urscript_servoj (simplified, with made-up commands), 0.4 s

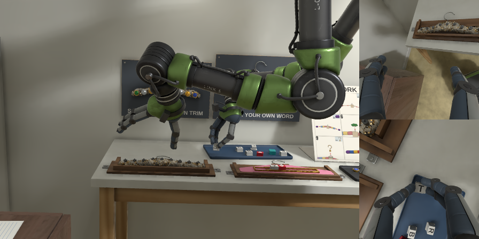R joints -8 22 59 27 -110 10, 553 -66 59, 16 34 -93, 98 -15 11, 14, tips 0 -16 145, 12 12 145, -12 19 147. L joints 39 -14 118 36 -112 14, 415 339 169, 65 -2 -76, -45 -82 -36, 126, tips 0 75 145, 12 -74 147, -12 -74 147. Torso joints 773. Base. Camera -402 922 422, 75 -63 -20, -64 -77 4
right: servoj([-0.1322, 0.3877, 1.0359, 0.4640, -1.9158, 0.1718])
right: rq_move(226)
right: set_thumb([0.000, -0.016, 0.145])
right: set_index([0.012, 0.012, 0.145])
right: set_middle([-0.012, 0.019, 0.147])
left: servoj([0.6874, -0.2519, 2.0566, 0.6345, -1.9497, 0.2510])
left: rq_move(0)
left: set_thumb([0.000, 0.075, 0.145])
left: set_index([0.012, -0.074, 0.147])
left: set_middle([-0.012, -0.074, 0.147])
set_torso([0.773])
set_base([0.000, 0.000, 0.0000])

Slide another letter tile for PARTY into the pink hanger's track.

right: servoj([-0.1907, 0.1084, 1.5107, 0.6167, -1.7980, 0.8468])
right: rq_move(254)
right: set_thumb([0.000, -0.011, 0.143])
right: set_middle([-0.012, 0.011, 0.144])
left: servoj([0.6861, -0.2510, 2.0553, 0.6342, -1.9487, 0.2520])
set_base([0.000, 0.000, 0.0001])
